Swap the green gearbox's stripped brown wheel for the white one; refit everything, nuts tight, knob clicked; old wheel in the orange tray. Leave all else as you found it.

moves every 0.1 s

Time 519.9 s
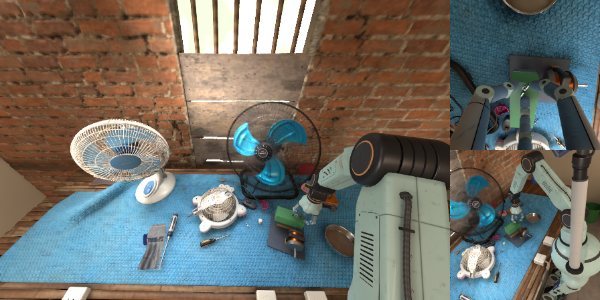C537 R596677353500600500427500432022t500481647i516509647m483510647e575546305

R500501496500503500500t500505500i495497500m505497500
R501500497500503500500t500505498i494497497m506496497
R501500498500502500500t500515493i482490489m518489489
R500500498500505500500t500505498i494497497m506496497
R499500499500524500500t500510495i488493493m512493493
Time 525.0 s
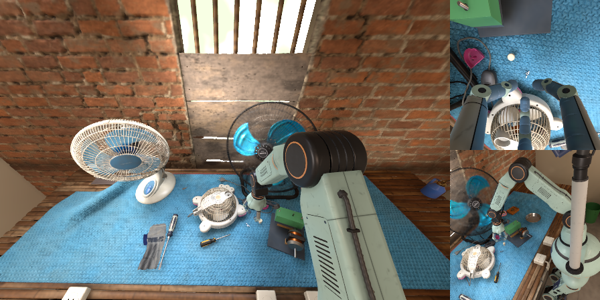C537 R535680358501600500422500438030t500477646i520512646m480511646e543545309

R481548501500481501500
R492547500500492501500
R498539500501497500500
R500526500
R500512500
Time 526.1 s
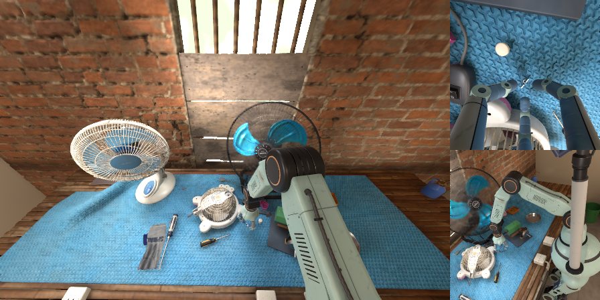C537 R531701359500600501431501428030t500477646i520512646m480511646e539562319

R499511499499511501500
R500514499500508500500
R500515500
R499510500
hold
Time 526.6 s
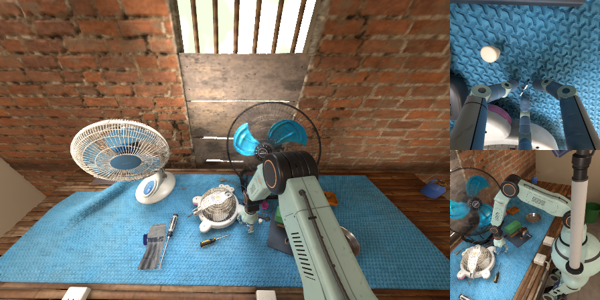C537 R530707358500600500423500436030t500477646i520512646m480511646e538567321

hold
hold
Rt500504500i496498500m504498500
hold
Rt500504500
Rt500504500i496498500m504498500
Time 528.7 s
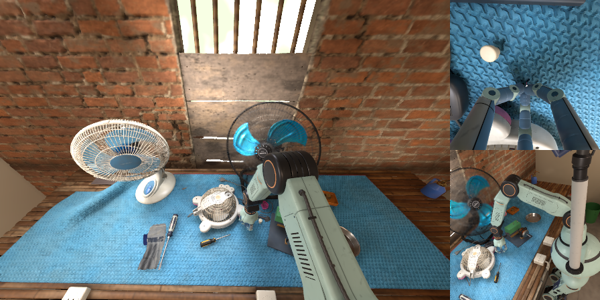C537 R530707358500600500423500436000t500491645i505504644m494504645e538567321

R500499500
R500495500
R500489500m512493492
R500477501
R501465501
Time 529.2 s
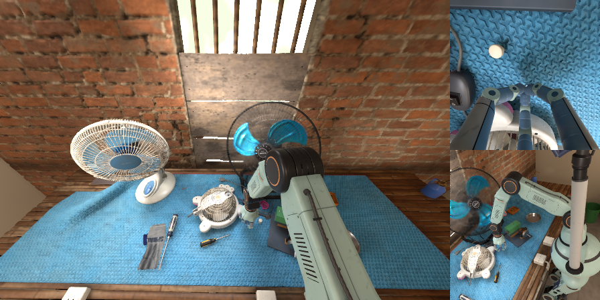C537 R530700358500600500423500436000t500491645i505503644m494504645e538563319

R504458500
R509455502499499500500t500510495
R518458503499498500500
R527462504
R536470504500498500500i489493493
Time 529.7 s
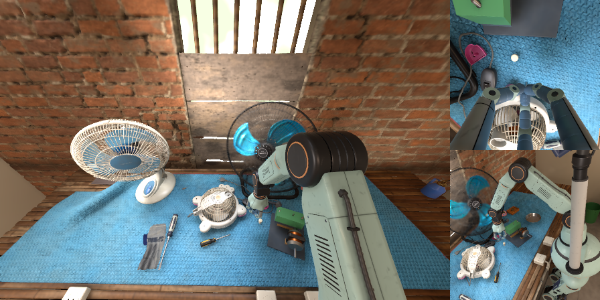C537 R538679359500600500425500434000t500491645i505503644m494504645e545546309

R541478505500497500500
R545484505499497500500
R546488506499497500500t500509495i489494493m511493493
R544491505500496499500i490494493
R540493505500497499500
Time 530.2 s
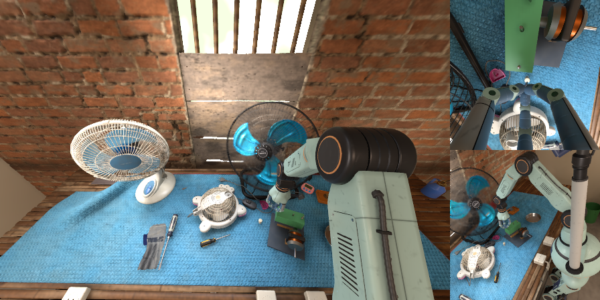C537 R564669362499600500429499429000t500491645i506504645m494504645e557542306

R527501503t500509496
R514509501500499500500i490494494
R505508501
Rt500508496i491494494m510494494
R500500500500500499500t500507496i492495495m509495495
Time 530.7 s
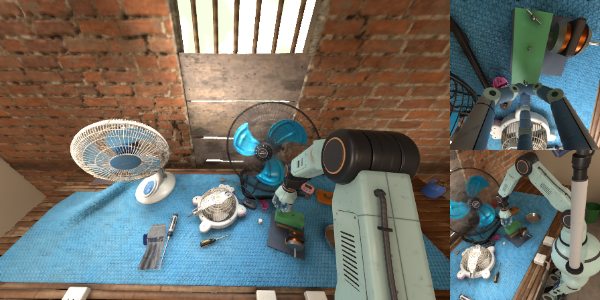C537 R570672363499600500430499428000t500491646i506504645m494504645e561544307

Rt500506497i493496496m507495496
Ri494496496m507496496
Rt500505497m506496496
R500502500i495497497
R500504499t500505498
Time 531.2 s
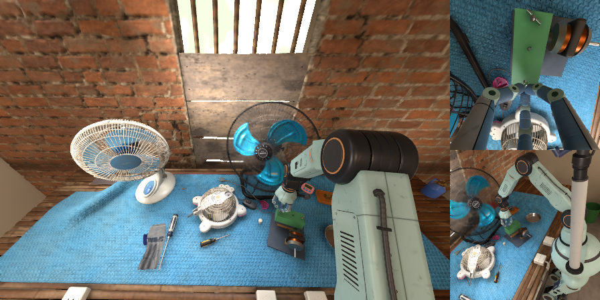C537 R570672363500600500430500428000t500490646i506504645m494504645e561544308

R500505499t500506497i494496496m507496496
R499506500t500508496i492495494m509494494
R499505500t500507496i492495495
R500505500m508495495
R500505499t500508496i491494495m509494494
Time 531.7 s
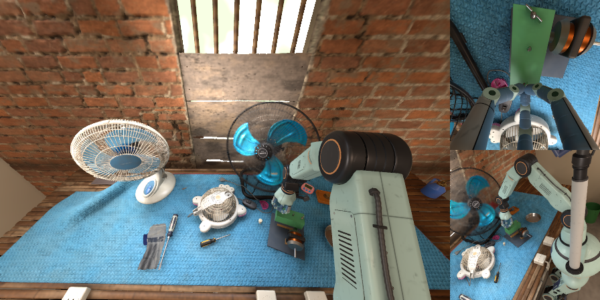C537 R570675363500600499430500428000t500490646i506504645m494504645e561546309

R500505500t500509496i490494494m511493494
R500505500m511493493
R500504500
R500503500t500507496i492495495m509494494
Rt500505497i494495496m507495495
Rt500504498i495496497m506496496
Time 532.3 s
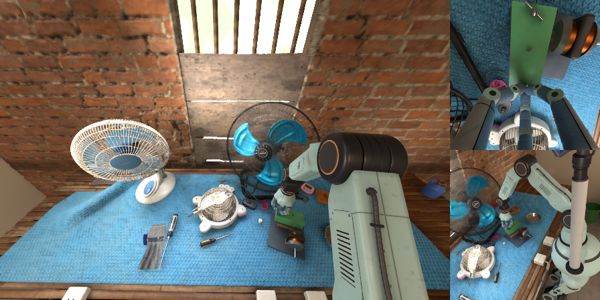C537 R570677363500600500430500428000t500491645i506504645m494504645e561547310

hold
R501501500500504500500t500506497i493495495m508494495
R500501501500523500500i492494495
R500502501500544500500
R500502501500553500500
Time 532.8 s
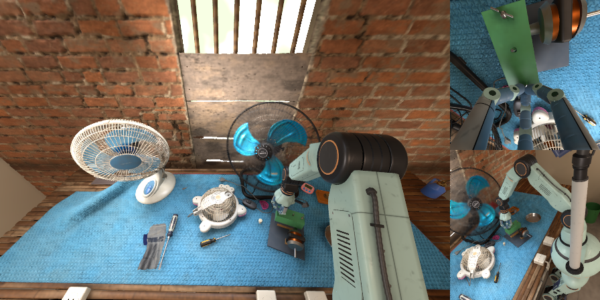C537 R570677363500600500406500466000t500491645i506504645m494505645e561547310

R500501501500555500500t500507497m509493495
R501501501500555500500m509493494
R501502501500556500500
R501502500499555500500t500506497i492495495m508493494
R501502500499555500500t500505498i493496496m506494496
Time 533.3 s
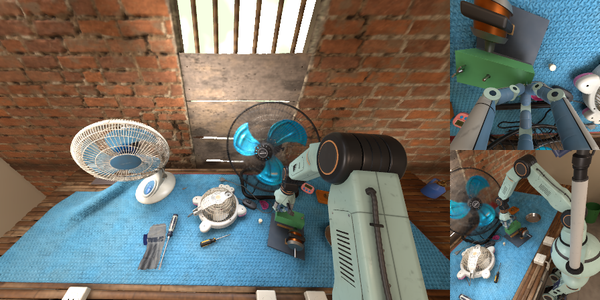C537 R570677364500600500423500564000t500491645i506504645m494505645e561547310

R501502500500555500500t500504498i494496496
R501502500500556500500i495496497m505495496
R501502500500556500500t500503498
R501502500500555500500
R501502499500554500500t500505498i494496496m506494496
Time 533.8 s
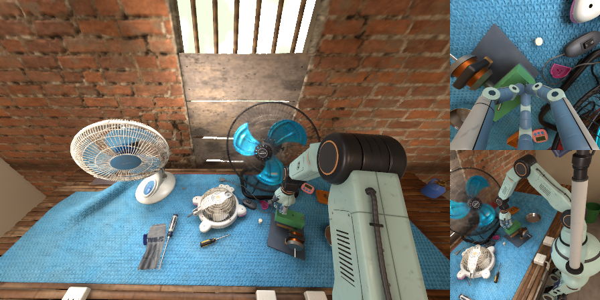C537 R571677364500600500517500599000t500491645i506504645m494505645e562548310

R501501499500555500500t500508497i490494494m510492494
R500501499500555500500t500509496i488493493m512491492
R500502499500552500500i489493493
R500502499500534500500t500507496i491494494m510492493
Rt500505497i493495495m508494495
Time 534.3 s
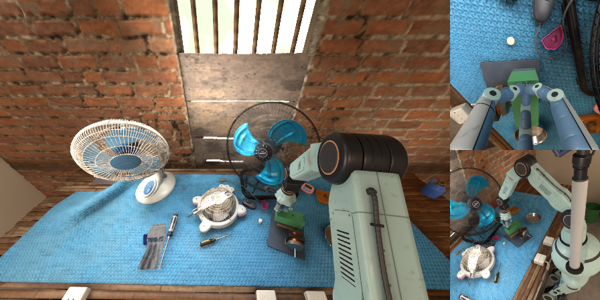C537 R571677363500600500582500557000t500492645i506504645m494505645e562547310

Rt500504498i494496496m506495496
hold
R499501500t500503499i495497497m505496497
R499500500t500501499i498499499m502498499
R498498499t500499500i501500500m499500500
Rt500497500i503501500m497501500
R498500499500497500500t500495500i504502500m496502500
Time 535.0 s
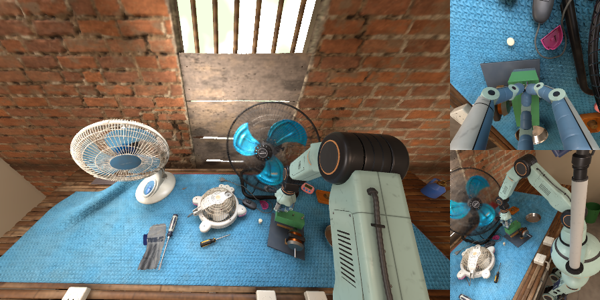C537 R571676363500600500582500557005t500489645i508506645m492507646e562547310

R499500499500478500500t500488500i512506500m488505500
R500500499500457500500t500490501i514506501m486505500
R500500500500447501500i514505501
R500500500500446501500i511503501m496501501
R500500500500446500500i502500501
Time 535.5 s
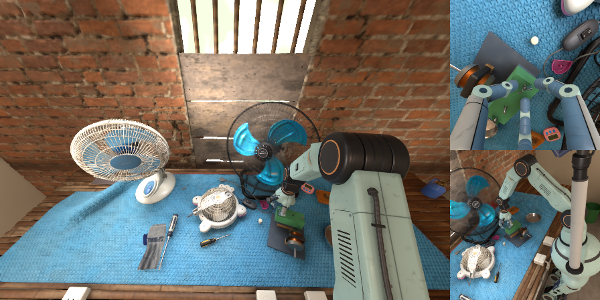C537 R571676363499600500512500599033t500478646i524513646m479512646e562547310

R500500500500445500500t500499500i497499500
R500500500500446500500i495498500m501499500
R500500500500445500500
R500500500500446500500
R500500500500446500500
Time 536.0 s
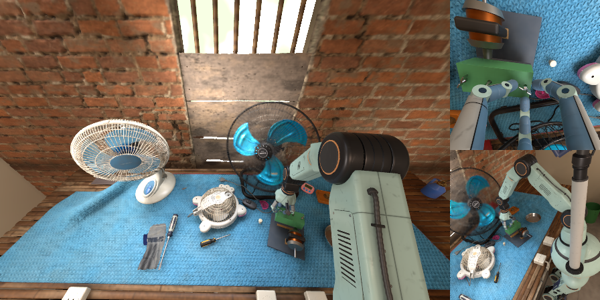C537 R571676363500600500427500569029t500478646i520511647m480511647e562547310

R500500500500446500500
R500500500500445500500
R500500500500446500500
R500500500500446500500
R500500500500445500500
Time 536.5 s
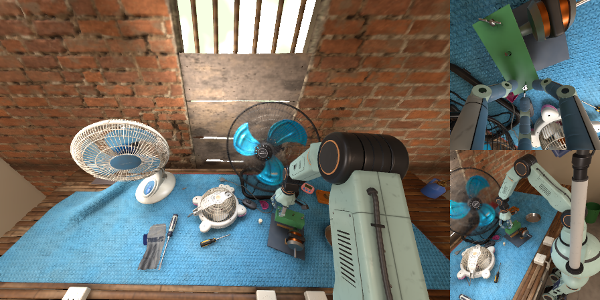C537 R571676363500600500407500462029t500478646i519511647m480511647e562547310

R500500500500448501500
R500500500500469501500
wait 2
R500500500500500500500
hold
Rt500505500i495497500m505497500
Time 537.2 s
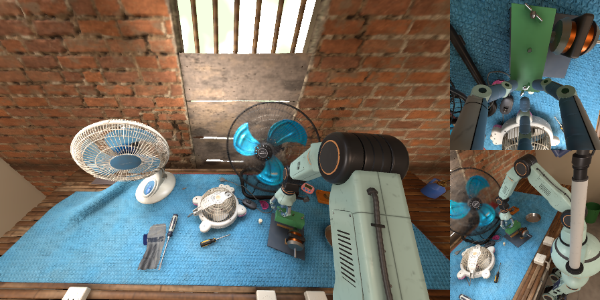C537 R571676363499600500428499430029t500478646i519511647m480511647e562547310

R499500499501504499500t500506500i496498500m505498500
R498500499501507499500t500504499i494497498m506497498
R498500499500505500500t500504500i496498500m504498500
Rt500504500i496498500m504498500
R500501500
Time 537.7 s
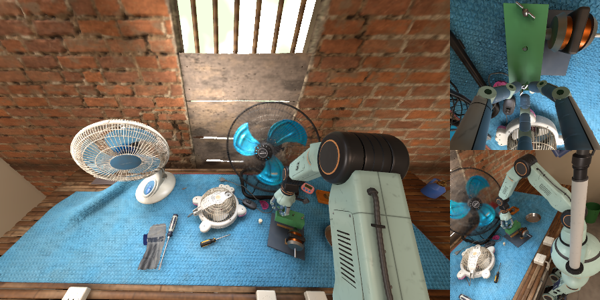C537 R570676363500600500424500435014t500485646i513508646m487508646e561547309

R500501500500504500500t500504500i496498500m504498500
R500500501500522500500t500503499i495497498m505497498
R500500501500542500500t500508496i490494494m510494494
R500500501500551500500t500501500i498498499m502497499
R500500501500553500500t500505498i495497497m507494496
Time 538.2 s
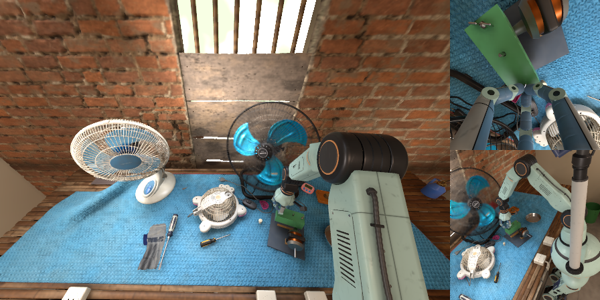C537 R570677363500600500400500494003t500489645i507504644m492507645e561547310

R501500501500554500500t500509495i490494494m511491493
R501500500500553500500t500511494i488493492m512490491
R501500500500553500500m511491492
R501500500500553500500i489494493
R501499500500554500500m511491492
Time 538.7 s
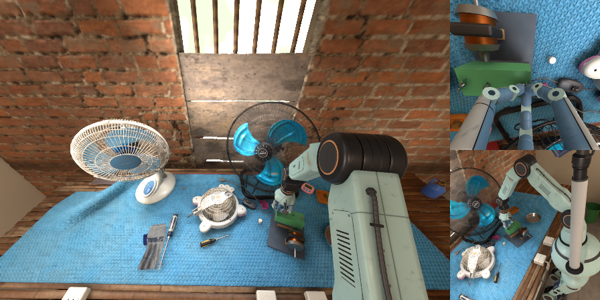C537 R570677364500600500442500582000t500491645i506503643m494506644e561547310

R501499500500554500500
R501500500500553500500
R500500499500554500500
R500499499500554500500
R500499499500554500500
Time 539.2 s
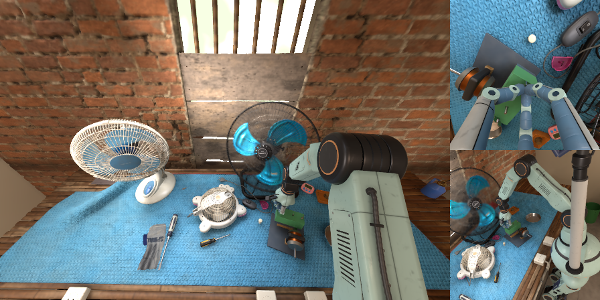C537 R571677363500600500539500592000t500491644i506504643m494506644e561547310

R500500499500553500500
R500500499500550500500
R500499500500530500500
R499499500500510500500
hold
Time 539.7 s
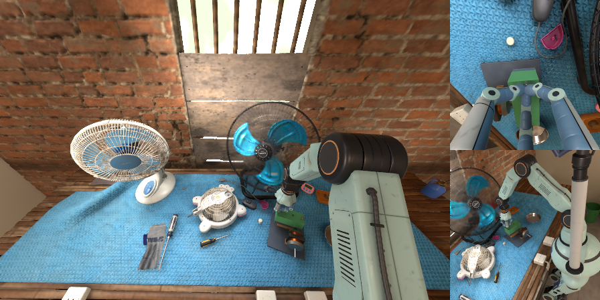C537 R571677363500600500583500555000t500492644i506504644m494506644e562547310

hold
R498499500t500507496i492495495m509493494
R498499499t500502499i497498498m503498498
R498499499t500499500i501500500m499500500
R498499499500496500500t500497500i503501500m497501500
R498499500500477500500t500495500i504502500m496501500
R499500500500456500500t500489501i511505501m489503500
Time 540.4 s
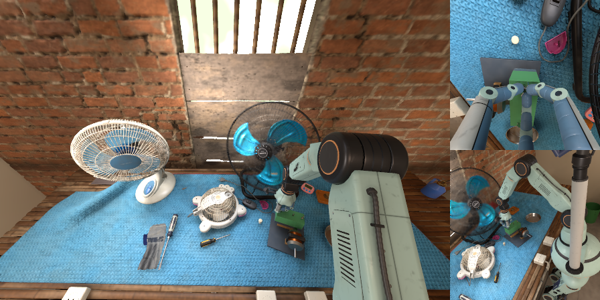C537 R571677363500600500574500567006t500489644i508507644m492509645e561547310

R500500500500447500500t500490502i514505502m487503501
R500500499500445500500i515504502m491503501
R499500499500445500500t500497501i512502502m496501501
R499500500500446500500t500498500i504501501
R500500500500447500500i498500501m500500501
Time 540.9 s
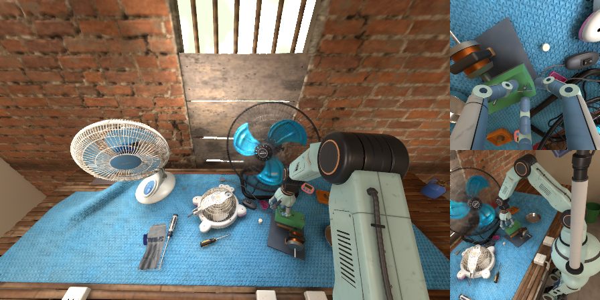C537 R570676363500600501481500598031t500478646i524512646m481511646e561547310

R500500500500446500500t500499500i496499500
R500500500499445500500i496499500
R500500501499446500500
R500500501500446500500
R500500500500446500500
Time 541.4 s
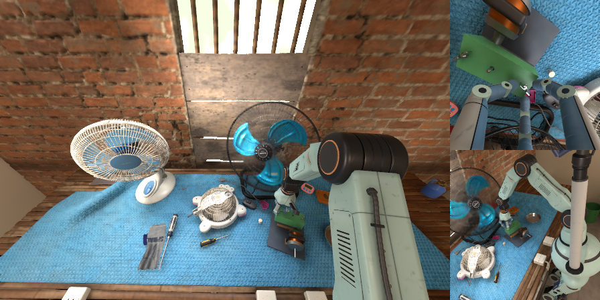C537 R570676363500600500403500523029t500478646i520512647m481511647e562547310

R500500499500446500500
R500500500500446500500
R500500500500446500500
R500500500500450500500
R500500500500469500500
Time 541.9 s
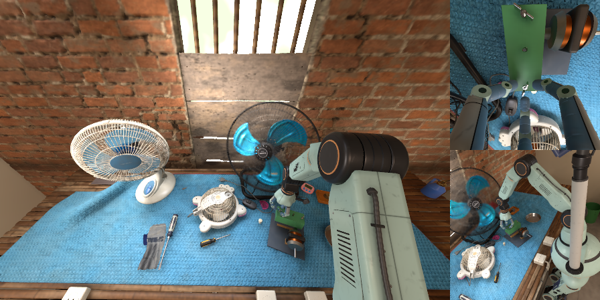C537 R570676363500600500425500434029t500478646i520512647m481511647e562547310

R500500500500488500500
hold
hold
R500500499500499500500t500505500i495497500m505497500
R499500498500497500500t500511500i490494500m510494500
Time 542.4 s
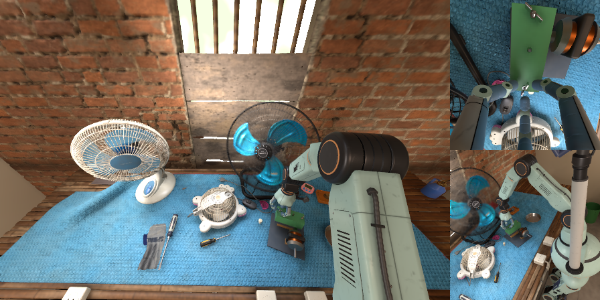C537 R570677363500600500429500429024t500480646i518510647m483510647e561547310

Rt500501500i498498499m503499499
Rt500506498i492495496m508495496
Rt500501500i498499499m502499499
R500501501500503500500t500507498i492496497m507496497
R500501501500523500500t500509496i489494495m511493495
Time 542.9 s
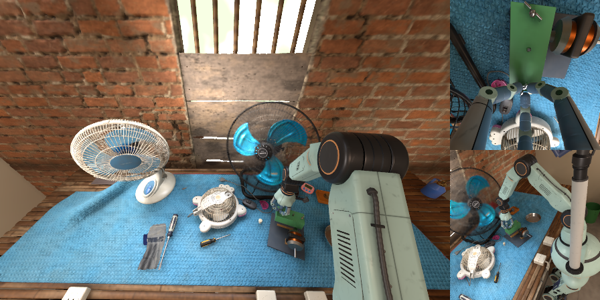C537 R570677363500600500429500430009t500487646i510506645m490506645e561547310

R500500501500544500500t500511494i486492492m514491492
R500500501500553500500t500508496
R501500501500555500500
R501499501500556500500
R501499501500555500500
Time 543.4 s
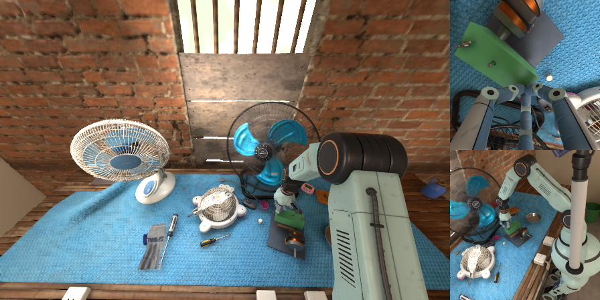C537 R570677363500600500404500527000t500491644i506503643m494505644e561547310

R501500500500555500500t500508496
R501500500500556500500
R501500500500555500500
R501500500500554500500
R501499499500555500500
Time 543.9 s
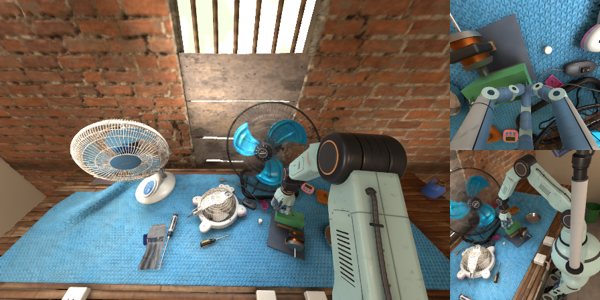C537 R570677364500600500477500597000t500491644i506504643m494505644e561547310

R501499499500555500500
R501500499500554500500
R501500499500554500500
R500500499500555500500
R500500499500550500500
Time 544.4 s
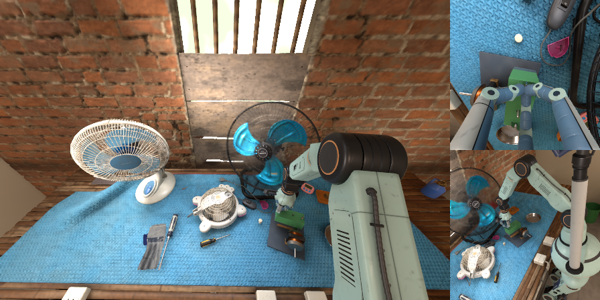C537 R571677363500600500572500569000t500491644i506504643m494506644e562547310

R500499499500531500500
R500499500500511500500
hold
hold
R498499499t500506497i492495496m507493495
R497499499t500502499i497498499m503498499
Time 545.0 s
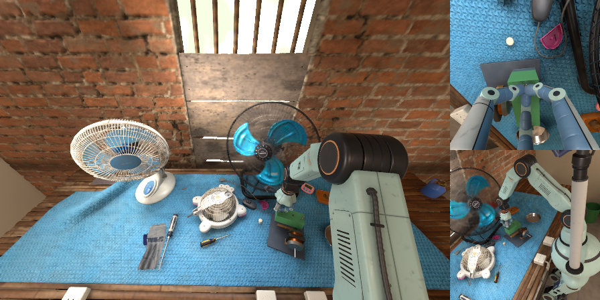C537 R571677363500600500584500555000t500491644i506504643m494506644e562547310

Rt500499500i501500500m499500500
R498499499500496500500t500496500i503501499m497501499
R498500499500477500500t500494500i505502499m496501499
R499500499500456500500t500490501i511504501m490503500
R499500499500447500500t500491502i513505503m487504502
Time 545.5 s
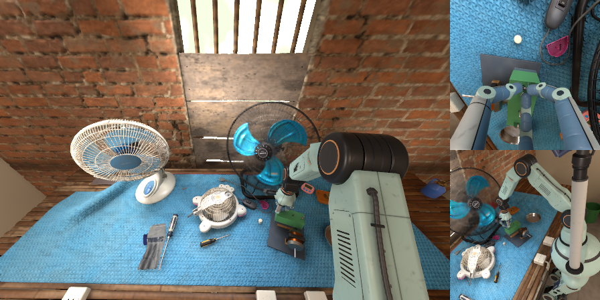C537 R571677363500600500560500580012t500485644i509509643m489508644e562547310

R499500500500446500500i515504504m491503503
R499501500499445500500t500496501i513502503
R500500500499445500500t500498501i505501502
R501500500500446501500i498499500
R501500500500445501500i495499500
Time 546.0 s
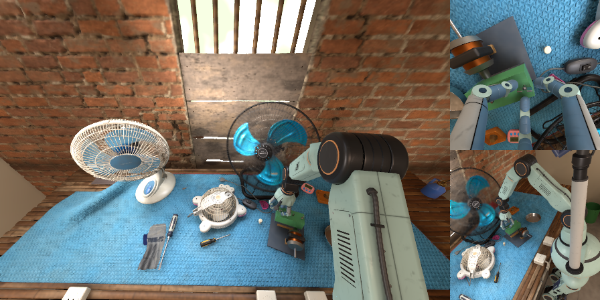C537 R570677363500600500462500592032t500478646i524512647m480511647e562547310

R500500500500446500500
R499500500500446500500
R500500500500446500500
R500500500500446500500
R500500500500446500500
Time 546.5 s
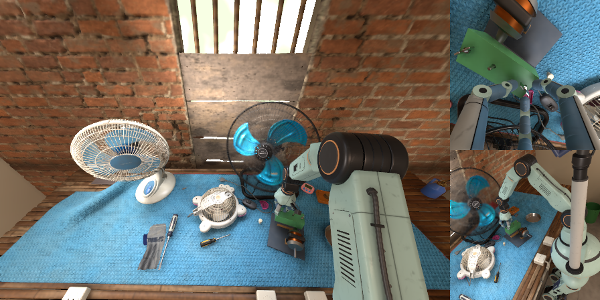C537 R570677363500600500403500525029t500478647i520511647m480511647e562547310

R500500500501446500500
R500500500501446500500
R500500500500450500500
R500500500500468500500
hold
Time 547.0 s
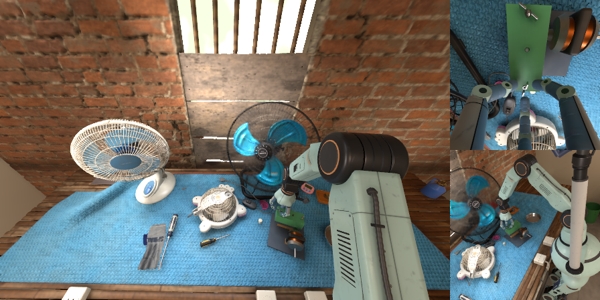C537 R570677363500600500426500432029t500478647i519511647m480511647e562547310

hold
R500500500500500500500
hold
R500500500499499500500t500506500i494497500m506497500
R499500499499494500500t500504500i498499499m503499499
R499500499500490500500t500506498i492495497m508496497
